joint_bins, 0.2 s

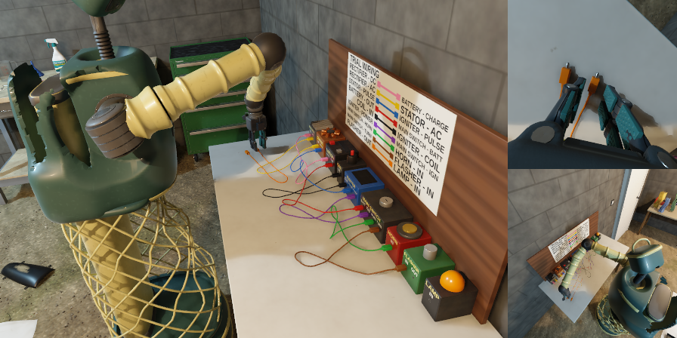R joints 107 -15 55 93 -71 -51 -12, 534 331 37, 0 0 -100, 94 33 0, 34. Torso joints 704. Base. Camera 355 -1246 850, 8 86 -51, 99 -14 -9

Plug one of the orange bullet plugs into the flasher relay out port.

128 128 128 128 128 129 130 59 128 128 128 128
